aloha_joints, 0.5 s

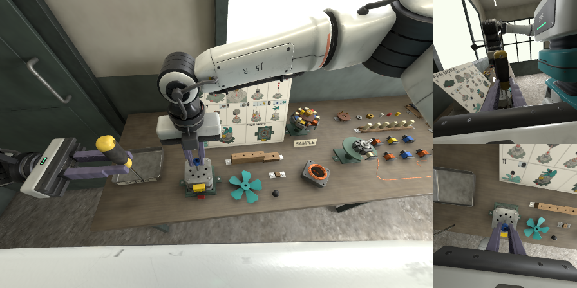R joints 104 3 -104 97 -78 75 -95, 372 53 958, 0 1 -100, 9 -100 -1, 19. L joints 63 91 -96 110 0 65 -123, 326 214 1033, 8 -100 -6, -100 -8 0, 26. Torso joints 394. Base. Head -1 54. Camera 143 -1 1353, 59 -1 -81, -2 -100 0
[1.092, 1.581, -1.680, 1.918, -0.002, 1.134, -2.154, 0.21, 1.812, 0.058, -1.819, 1.693, -1.356, 1.309, -1.658, 0.15, 0.394, 0.000, 0.000, 0.000, -0.017, 0.942]

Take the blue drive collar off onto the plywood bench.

[1.090, 1.578, -1.682, 1.915, -0.001, 1.135, -2.158, 0.00, 1.857, 0.249, -1.861, 2.074, -1.425, 1.249, -1.475, 0.10, 0.395, 0.000, 0.000, 0.000, -0.017, 0.941]
